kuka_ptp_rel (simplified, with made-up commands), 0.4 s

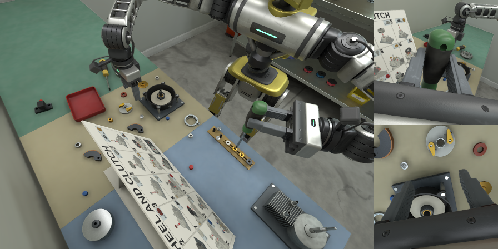R joints 110 51 -113 90 -78 82 46, 487 -291 97, 1 0 -100, -18 -98 0, 67. L joints 69 72 -63 115 -25 31 -66, 455 131 281, 34 -94 -6, -94 -34 0, 31. Torso joints 385. Base. Camera 742 151 594, -46 -32 -83, -63 77 5

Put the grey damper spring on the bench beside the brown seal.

R: PTP_REL {A1 3.07, A2 3.55, A3 1.24, A4 18.82, A5 -1.05, A6 0.60, A7 15.33}
R: GRIP(56.7)
L: PTP_REL {A1 0.09, A2 -0.07, A3 -0.06, A4 -0.05, A5 -0.08, A6 0.00, A7 0.10}
L: GRIP(0.0)
